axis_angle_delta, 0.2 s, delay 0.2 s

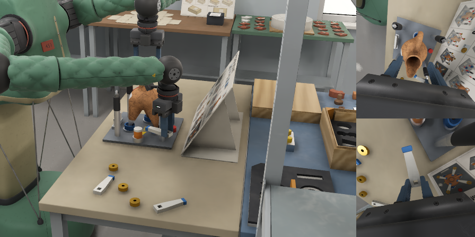R 784 -360 105, 1 0 -100, 22 98 0, 25. L 641 -173 259, 0 1 -100, 99 16 0, 65. Camera 1191 -1593 752, -26 87 -42, 95 30 3

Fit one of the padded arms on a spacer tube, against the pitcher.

right position: -2.4 4.7 9.8; rotation: 0.01 0.01 -1.00 11.7; gripper: 0.0
left position: 1.0 9.6 -3.1; rotation: -0.01 0.00 1.00 6.8; gripper: 5.0
